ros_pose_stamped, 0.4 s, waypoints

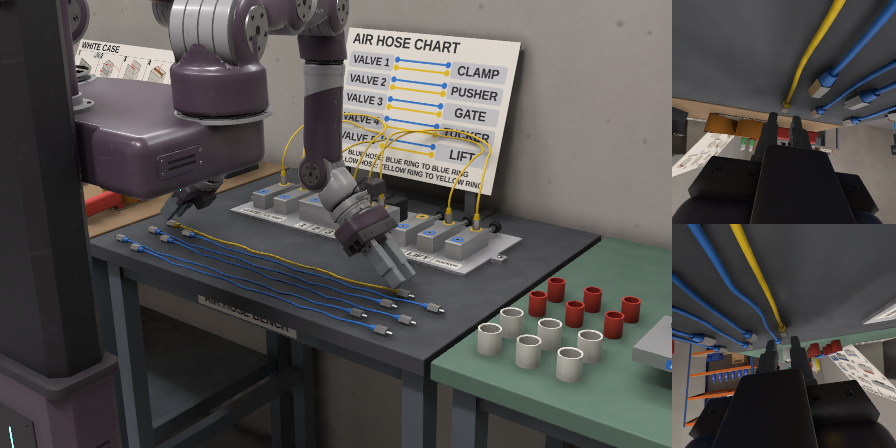R 368 -258 37, 0 -73 -68, 100 0 0, 20. L 371 304 38, -2 73 -69, -100 -2 1, 20. Base. Camera -730 -1020 621, 73 59 -34, 63 -78 -2
right_pose: {position: {x: 0.3677, y: -0.2584, z: 0.0375}, orientation: {x: 0.648, y: 0.649, z: -0.282, w: 0.282}}
right_gripper: {position: 0.0203}
left_pose: {position: {x: 0.3712, y: 0.3040, z: 0.0380}, orientation: {x: -0.656, y: 0.643, z: 0.284, w: 0.275}}
left_gripper: {position: 0.0199}
base: {forward: 0.0000, left: 0.0000, turn_left: 0.000}

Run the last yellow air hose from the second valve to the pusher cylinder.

right_pose: {position: {x: 0.3692, y: -0.2571, z: 0.0175}, orientation: {x: 0.648, y: 0.649, z: -0.280, w: 0.282}}
left_pose: {position: {x: 0.3712, y: 0.3040, z: 0.0180}, orientation: {x: -0.657, y: 0.642, z: 0.283, w: 0.274}}
